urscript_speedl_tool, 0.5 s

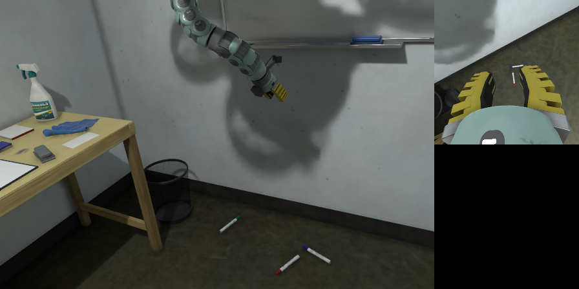R 153 457 1276, 47 80 38, 63 0 -77, 38. Camera 1273, -6 44 90, 99 13 0

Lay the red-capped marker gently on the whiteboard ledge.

speedl(in_tool([-0.053, 0.000, 0.071, 0.00, 0.00, 0.00]), a=5)
rq_move(147)
